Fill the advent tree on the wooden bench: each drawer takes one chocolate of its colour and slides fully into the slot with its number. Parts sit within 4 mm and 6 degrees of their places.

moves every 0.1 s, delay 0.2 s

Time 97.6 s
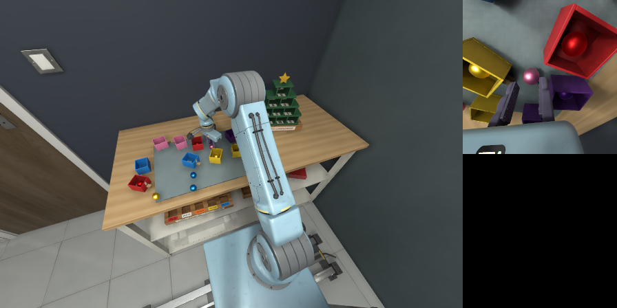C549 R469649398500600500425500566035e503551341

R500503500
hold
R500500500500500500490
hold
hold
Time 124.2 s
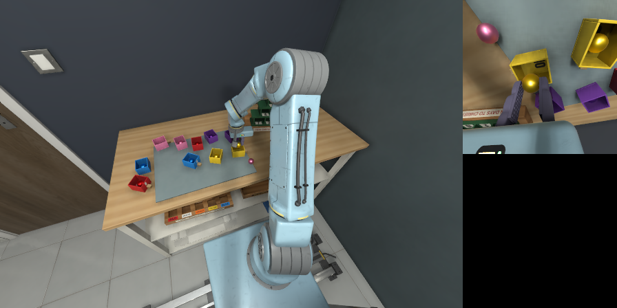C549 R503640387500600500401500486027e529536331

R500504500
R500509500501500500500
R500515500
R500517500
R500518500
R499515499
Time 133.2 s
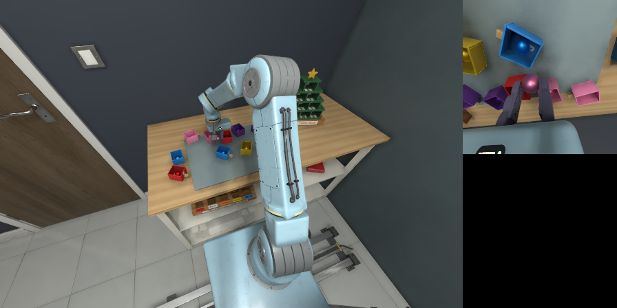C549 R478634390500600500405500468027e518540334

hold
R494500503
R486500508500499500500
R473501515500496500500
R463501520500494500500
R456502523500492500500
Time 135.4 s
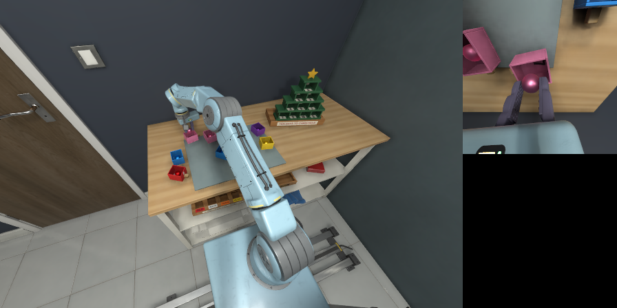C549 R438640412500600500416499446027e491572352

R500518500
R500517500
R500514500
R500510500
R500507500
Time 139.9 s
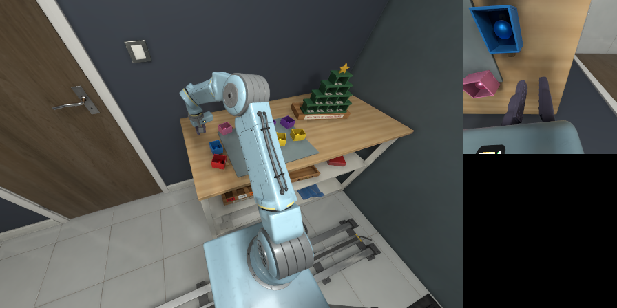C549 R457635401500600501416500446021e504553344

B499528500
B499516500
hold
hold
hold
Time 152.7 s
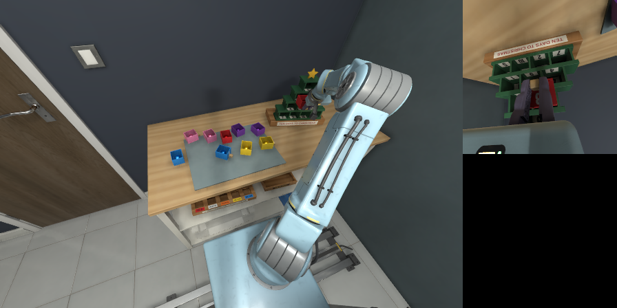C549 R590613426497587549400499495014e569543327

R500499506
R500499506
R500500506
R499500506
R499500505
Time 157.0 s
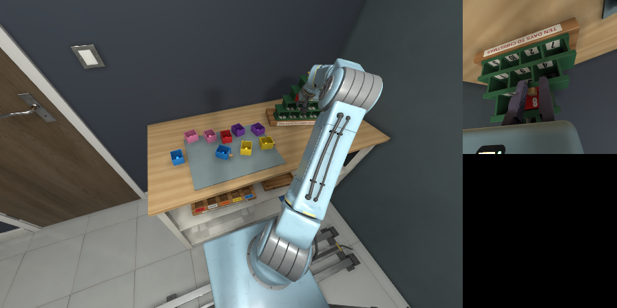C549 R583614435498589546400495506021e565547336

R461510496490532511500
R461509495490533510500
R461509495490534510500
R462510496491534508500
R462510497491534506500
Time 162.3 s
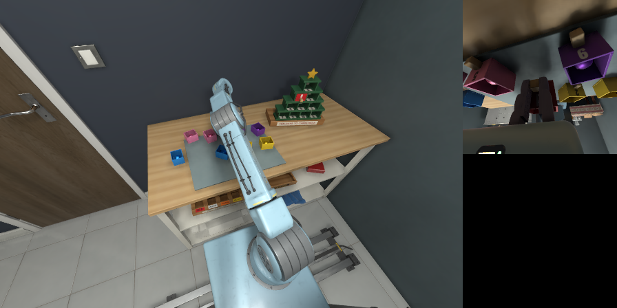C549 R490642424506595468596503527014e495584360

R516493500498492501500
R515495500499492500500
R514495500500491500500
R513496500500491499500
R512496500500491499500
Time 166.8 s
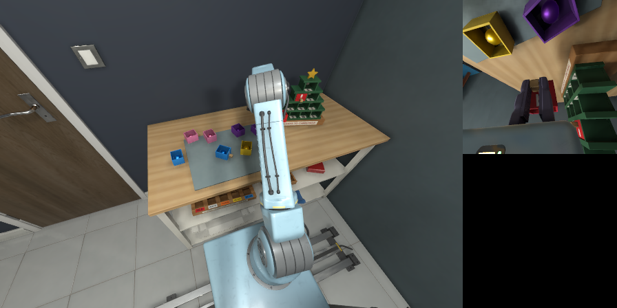C549 R550627423533594499486505599014e520553348

R513499499500491500500
R513499499500491500500
R513499499500491500500
R513499499500491500500
R513499499500491500500
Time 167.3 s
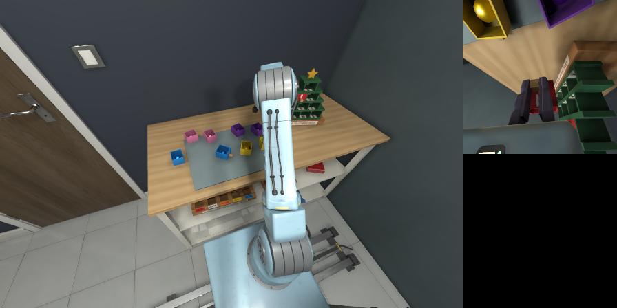C549 R556627423532594504472505596014e525550346

R513499499500491500500
R513499499500491500500
R514500499500491500500
R513499499500491500500
R513499498500491500500
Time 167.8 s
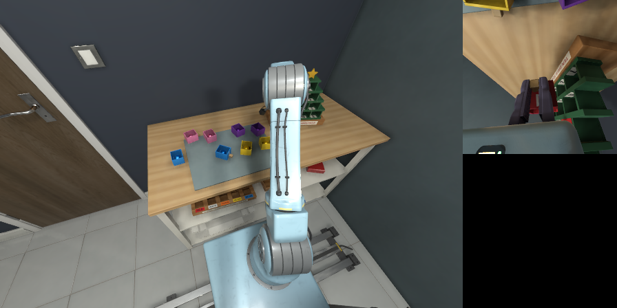C549 R564626422531595510454505589014e530548344

R513500498500491500500
R514500499500490500500
R514500499500490500500
R514500498500490500500
R514500498500490500500
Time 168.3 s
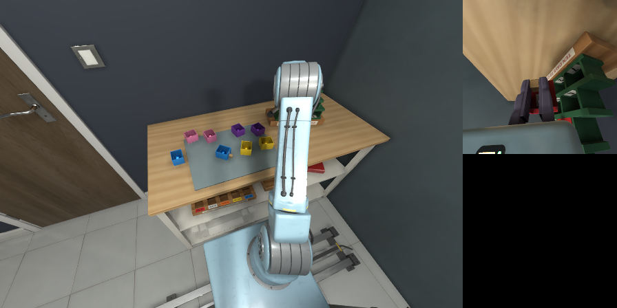C549 R571626422529595516439505579014e536546342

R514499498500491500500
R514500498500490500500
R515500498500490500500
R515501499500490500500
R515501498500490500500
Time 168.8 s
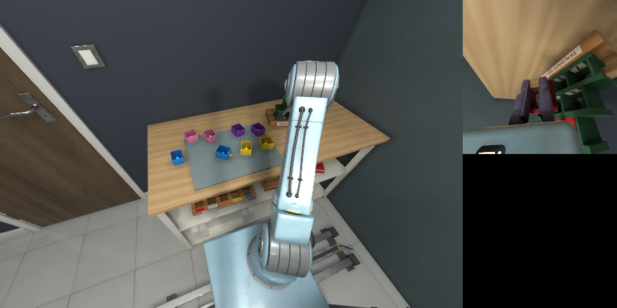C549 R579626421525595521425506566014e543544340

R515501498501490500500
R515500498501489500500
R515501498500489500500
R515501498500489500500
R516501498501489500500
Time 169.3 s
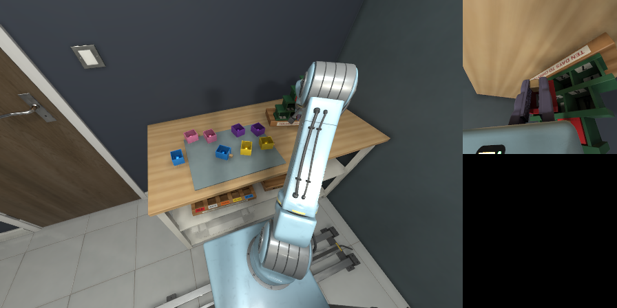C549 R587626420521594526414505551014e552544337

R516500498501489500500
R515500498500490500500
R509500499500494500500
hold
R500500500
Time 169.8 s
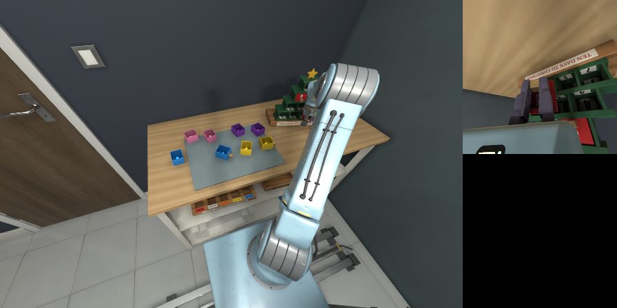C549 R595627419516594530406505533014e561545335

hold
R501500500500499500500
R507500500500495499500
R513501499501491499500
R516501499501490500500
R517500499501489501500
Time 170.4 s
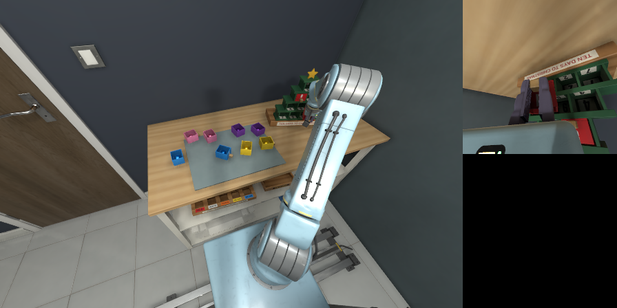C549 R596627419515594530405506531014e563545334

R516500499501489500500
R517501499501489500500
R518501500501490501500
R519501501500491502500
R518501506500492502500
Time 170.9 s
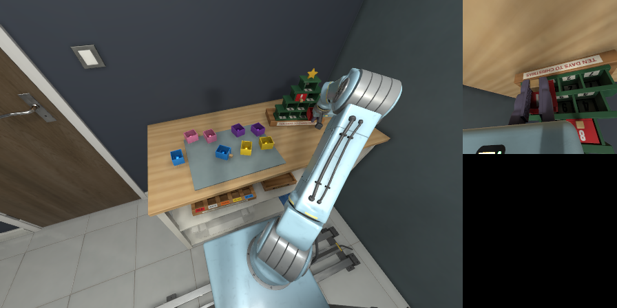C549 R606627418509594534401506510014e573548331

R517501511499493503500
R511501516499495503500
R503500519
R498500515
R499500508500500500500
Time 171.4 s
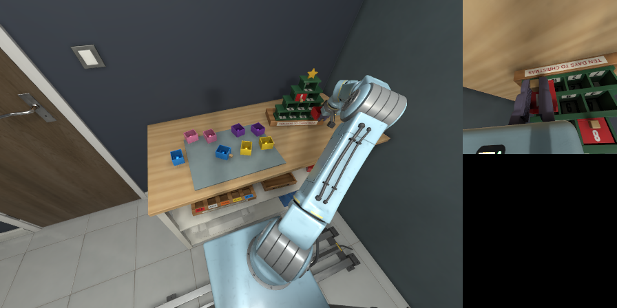C549 R614628421500594534400502496014e583557334

R501499503
R500500502
hold
R500500501
hold
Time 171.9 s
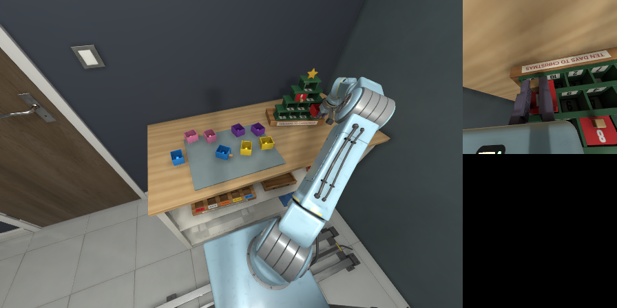C549 R614628427499594534400501495014e582560338

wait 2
R500500501
R499500504
R499500505500500501500
R500500506
R500499506
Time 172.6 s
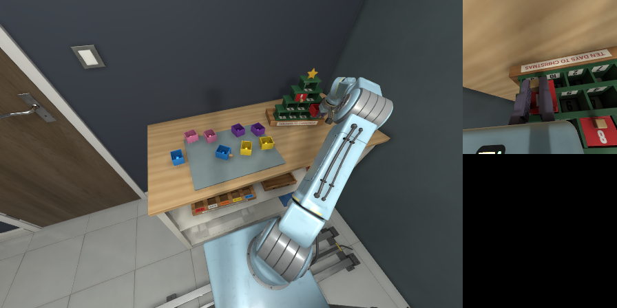C549 R614628428499594534400501495014e582561338

R499499506
R500500505501500500500
hold
R500500502
hold
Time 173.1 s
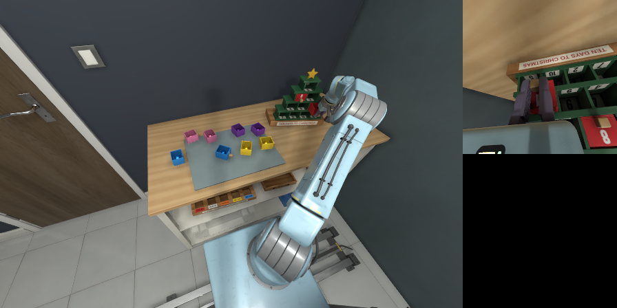C549 R614628431498594534400500495014e582564341

R500500500
R500500500
R500500506
R499500513
R499500518
R499500521
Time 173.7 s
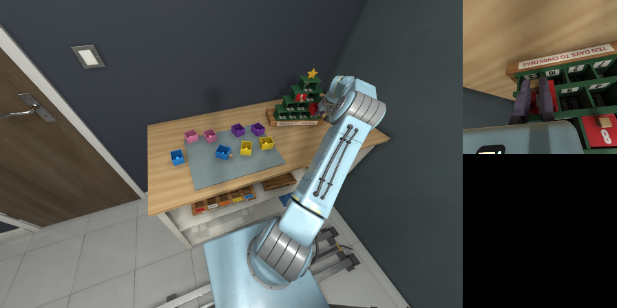C549 R614627433498594535400500495014e582565342

R499500520
R499500516
R500500508
R500500504500500500510
R500500501500500500507
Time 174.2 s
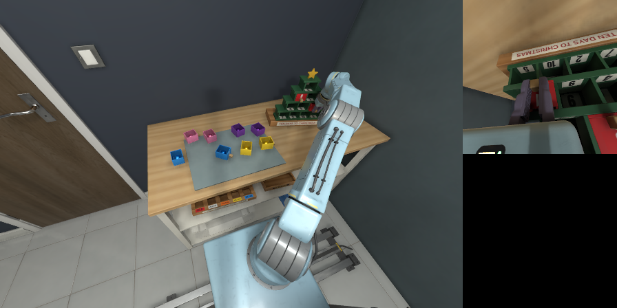C549 R613627442498594534400500495014e581576350

hold
hold
hold
R499500500505500500500
R497499501512500501500
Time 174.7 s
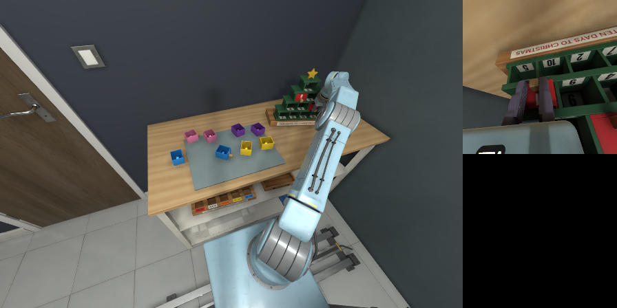C549 R613628443498594534400500495021e580578351

R498496500515500501500
R499495501514500501500
R499496501509500500500
R500498500504500500500
hold
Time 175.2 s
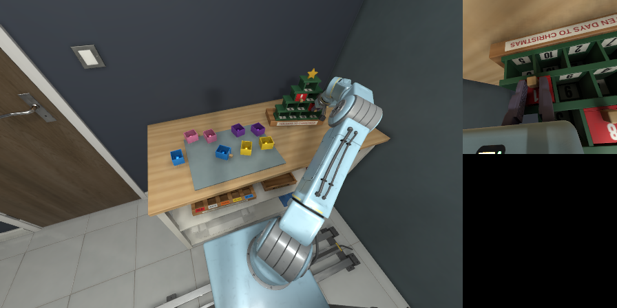C549 R612627443497586551400500495021e584568343

hold
R500500501
R500500503
R500500505
R500500506
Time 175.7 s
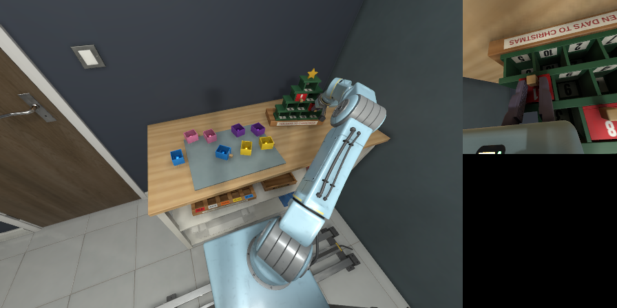C549 R612626444497584554400500495021e585567342

R499501506
R500501506
R500500504
hold
R500500500
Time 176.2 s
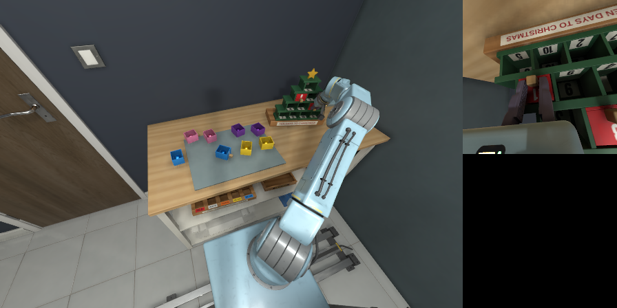C549 R612626447497584554400500495021e584570344

hold
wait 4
R499499495
R500498490
R500496481500499500500
R498499474499497499500
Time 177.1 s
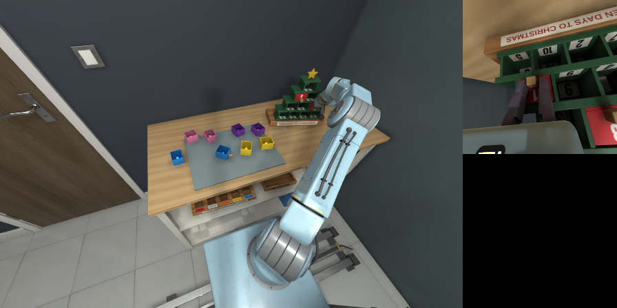C549 R612626445497584554400500495021e584569344

R487501472496489497500
R474504473493481495500
R465507474491473495500
R462507474491469495500
R463509475492467496500
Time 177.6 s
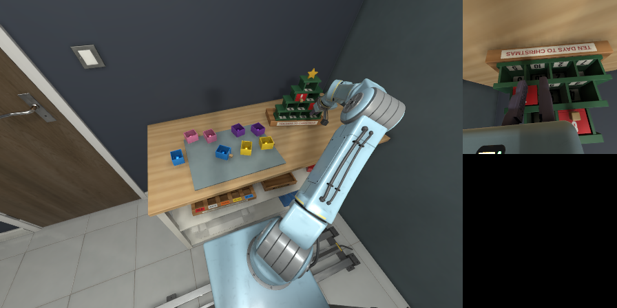C549 R604627432491588547403504474021e585559334

R460508474493465498500
R461508475494466499500
R461508475495466501500
R461508476497466503500
R462509476498466504500
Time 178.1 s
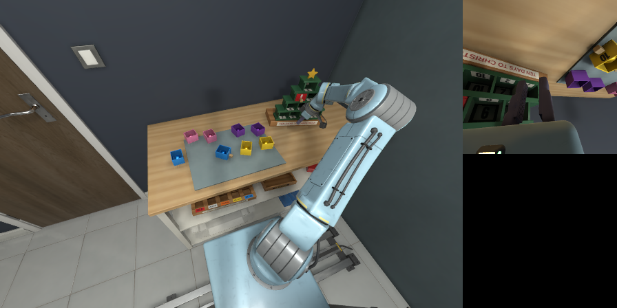C549 R586631419475593527432503426021e585555331

R460510475499465506500
R462510476500467508500
R465511478501471508500
R469512481501477507500
R480513488501486505500
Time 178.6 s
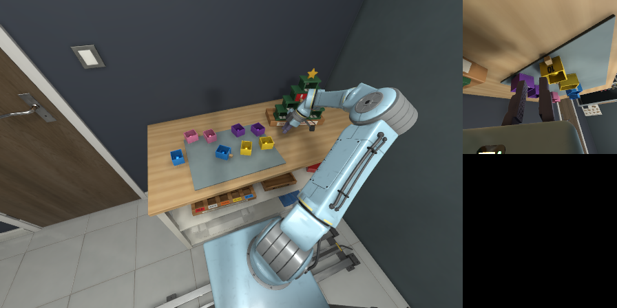C549 R565636406458591502490498401021e588557330

R492514495500494503500e508511503
R498509498500498501500
R500504500
R500500500
hold
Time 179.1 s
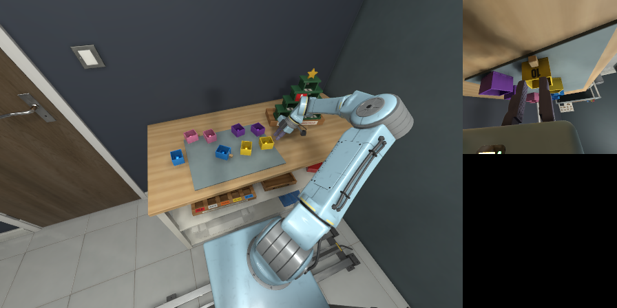C549 R556642400452587493514499401021e591562331

hold
R499506500
R499513499
R498519499501500500500
R497522499
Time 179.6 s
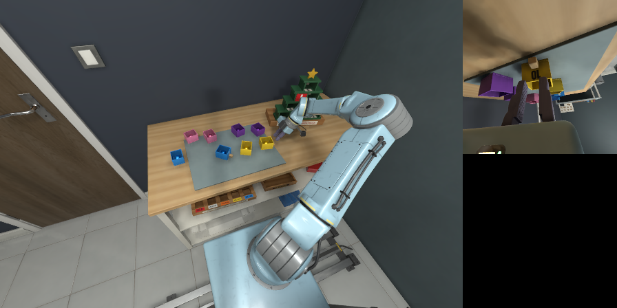C549 R555644400452587493514499401021e591562332

R497520500
R499515500
R500508501
R500504502
hold
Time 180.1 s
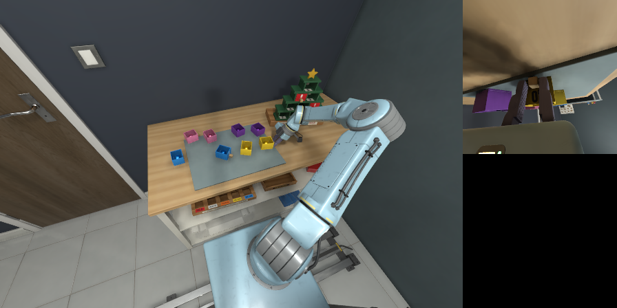C549 R555653400452588494514500401021e593567334

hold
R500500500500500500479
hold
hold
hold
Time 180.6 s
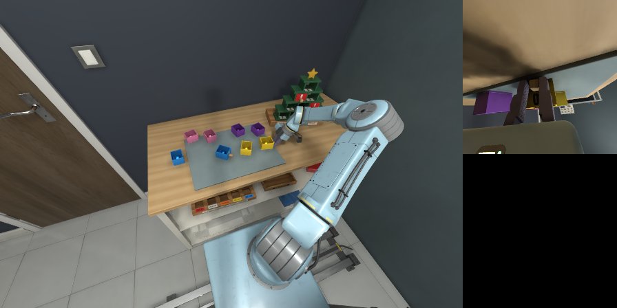C549 R554654400452588494514500401015e593568335

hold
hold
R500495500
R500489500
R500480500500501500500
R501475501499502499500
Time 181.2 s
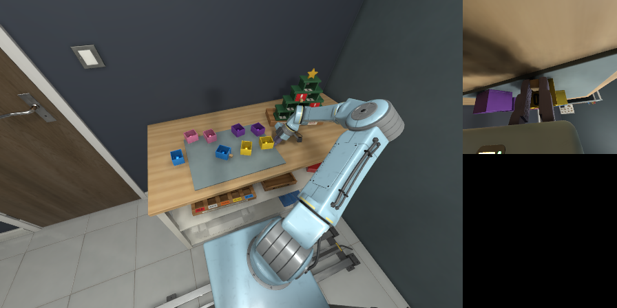C549 R554653400452588494514500401014e593567335

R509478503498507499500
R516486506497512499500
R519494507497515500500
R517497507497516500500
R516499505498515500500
